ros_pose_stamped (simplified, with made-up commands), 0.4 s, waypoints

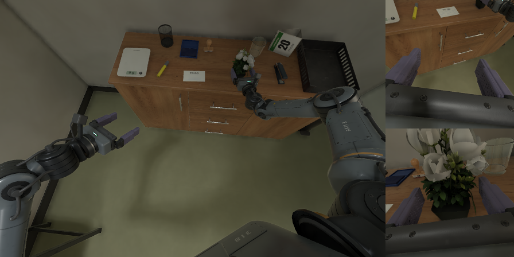R 625 -541 892, 93 -34 -10, -34 -94 0, 94. L 508 90 1069, 42 -73 -53, -87 -50 0, 94. Base. Camera 210 -26 1571, 32 -17 -93, -46 -89 0
right_pose: {position: {x: 0.6251, y: -0.5415, z: 0.8916}, orientation: {x: 0.732, y: -0.129, z: 0.659, w: 0.117}}
right_gripper: {position: 0.0940}
left_pose: {position: {x: 0.5076, y: 0.0904, z: 1.0691}, orientation: {x: 0.758, y: -0.438, z: 0.418, w: 0.242}}
left_gripper: {position: 0.0940}
base: {forward: 0.0000, left: 0.0000, turn_left: 0.000}

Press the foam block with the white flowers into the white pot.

right_pose: {position: {x: 0.6536, y: -0.5524, z: 0.8915}, orientation: {x: 0.732, y: -0.130, z: 0.658, w: 0.118}}
left_pose: {position: {x: 0.5076, y: 0.0906, z: 1.0691}, orientation: {x: 0.758, y: -0.438, z: 0.418, w: 0.242}}
